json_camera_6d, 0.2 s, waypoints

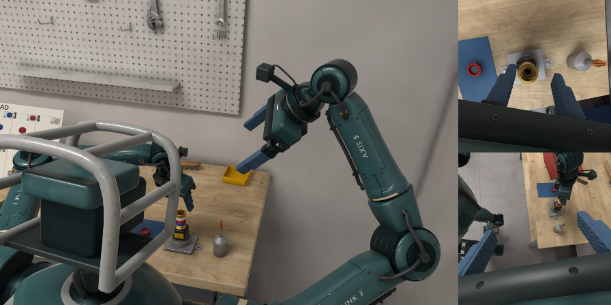R 35 -15 729, -63 47 61, 15 -70 70, 110. L -137 149 1111, 15 71 69, 83 28 -48, 48. Base. Camera 811, 4 -89 -46
{"right": {"position": [0.035, -0.015, 0.729], "rotation": [-0.761, -0.531, -0.372, 0.150, -0.702, 0.696], "gripper": 0.110}, "left": {"position": [-0.137, 0.149, 1.111], "rotation": [0.533, -0.648, 0.544, 0.832, 0.284, -0.476], "gripper": 0.048}, "base": [0.000, 0.000, 0.000]}

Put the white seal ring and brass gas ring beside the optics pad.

{"right": {"position": [0.036, -0.014, 0.729], "rotation": [-0.761, -0.531, -0.371, 0.150, -0.702, 0.696], "gripper": 0.110}, "left": {"position": [-0.144, 0.151, 1.114], "rotation": [0.535, -0.644, 0.547, 0.832, 0.286, -0.476], "gripper": 0.048}, "base": [-0.001, 0.000, 0.000]}
